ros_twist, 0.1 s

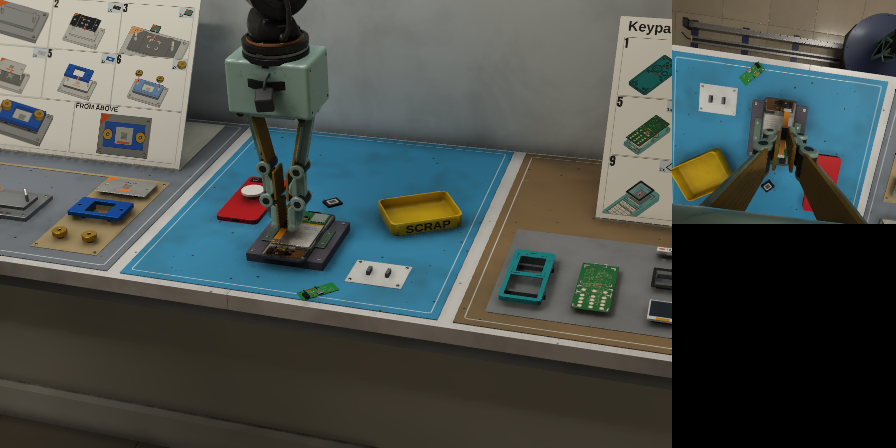R 595 468 55, 0 0 -100, -100 0 0, 11. Camera 1147 -841 796, -30 83 -47, 95 32 -4

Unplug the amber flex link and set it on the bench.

twist: {linear: {x: -0.211, y: -0.063, z: 0.008}, angular: {x: 0.00, y: 0.00, z: 0.00}}
gripper: {position: 0.000}
